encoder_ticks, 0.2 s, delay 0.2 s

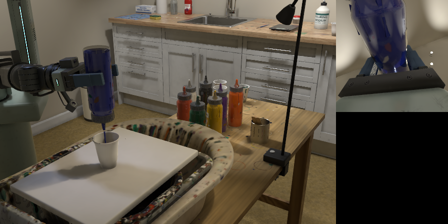R joints -28 101 126 139 86 -35 -81, 815 541 449, 45 88 12, -89 46 0, 65. Camera 1681 568 703, -91 13 -39, 15 99 -3
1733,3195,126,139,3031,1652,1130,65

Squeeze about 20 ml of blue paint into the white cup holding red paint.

1733,3195,126,139,3031,1652,1130,56
